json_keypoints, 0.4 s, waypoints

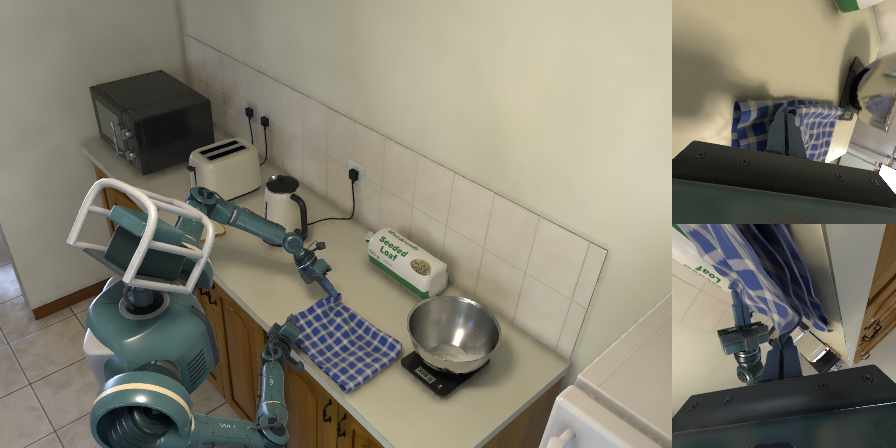R 325 359 61, 23 96 -18, -60 -1 -80, 2. L 457 467 65, 59 -30 -75, 46 -63 62, 2. Camera 351 -957 1321, 6 82 -57, 100 -6 2
{"right": {"points": [298.0, 244.5, 82.8, 331.9, 359.5, 70.1, 318.4, 359.3, 52.2]}, "left": {"points": [385.7, 502.8, 154.8, 462.0, 459.7, 72.2, 451.9, 473.5, 58.5]}}

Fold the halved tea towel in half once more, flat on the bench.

{"right": {"points": [285.9, 259.2, 63.8, 318.2, 374.4, 50.3, 307.3, 373.7, 33.5]}, "left": {"points": [374.6, 518.9, 136.4, 451.0, 472.4, 55.6, 441.4, 485.3, 41.9]}}
